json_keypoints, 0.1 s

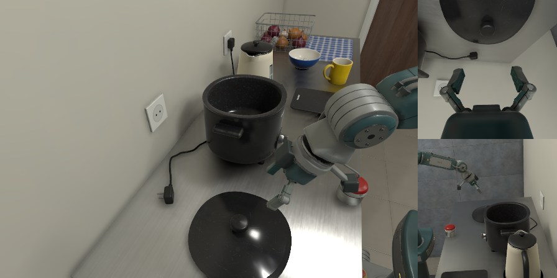R 474 175 189, 48 13 -87, -26 97 0, 69. Camera 439 478 572, 35 -67 -66, -91 -41 -6
{"arm": {"points": [416.1, 159.7, 293.1, 485.6, 131.7, 189.2, 462.6, 218.1, 189.0]}}

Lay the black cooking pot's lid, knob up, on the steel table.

{"done": true}
